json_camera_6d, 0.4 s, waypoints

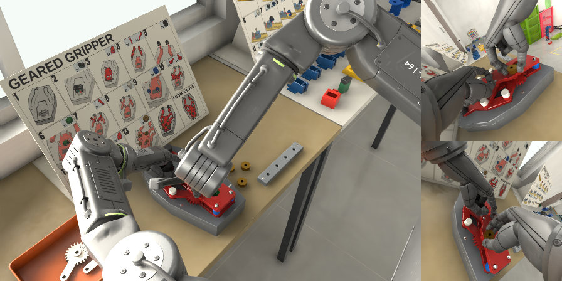R -29 95 776, -2 69 72, -3 -72 69, 17, tips 12 24 105, 19 54 105, 5 53 104, -8 36 47, -18 35 43. L -85 89 812, 34 69 64, -69 65 -33, 0, tips 27 -65 79, 24 -93 102, 4 -33 54, -8 -31 50, -19 -31 46. Base. Camera 701, 1 -69 -72
{"right": {"position": [-0.029, 0.095, 0.776], "rotation": [-0.999, 0.006, -0.032, -0.027, -0.722, 0.691], "gripper": 0.017, "thumb": [0.012, 0.024, 0.105], "index": [0.019, 0.054, 0.105], "middle": [0.005, 0.053, 0.104], "ring": [-0.008, 0.036, 0.047], "little": [-0.018, 0.035, 0.043]}, "left": {"position": [-0.085, 0.089, 0.812], "rotation": [0.639, 0.327, -0.696, -0.688, 0.647, -0.328], "gripper": 0.000, "thumb": [0.027, -0.065, 0.079], "index": [0.024, -0.093, 0.102], "middle": [0.004, -0.033, 0.054], "ring": [-0.008, -0.031, 0.050], "little": [-0.019, -0.031, 0.046]}, "base": [0.000, 0.000, 0.000]}

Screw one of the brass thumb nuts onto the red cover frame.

{"right": {"position": [-0.030, 0.094, 0.776], "rotation": [-0.950, 0.220, -0.224, -0.313, -0.686, 0.657], "gripper": 0.023, "thumb": [0.013, 0.021, 0.105], "index": [0.019, 0.058, 0.105], "middle": [0.005, 0.057, 0.105], "ring": [-0.009, 0.035, 0.047], "little": [-0.018, 0.034, 0.043]}, "left": {"position": [-0.087, 0.092, 0.814], "rotation": [0.644, 0.325, -0.692, -0.690, 0.637, -0.343], "gripper": 0.000, "thumb": [0.027, -0.065, 0.079], "index": [0.023, -0.084, 0.104], "middle": [0.004, -0.033, 0.054], "ring": [-0.008, -0.032, 0.049], "little": [-0.018, -0.031, 0.046]}, "base": [0.000, 0.000, 0.000]}
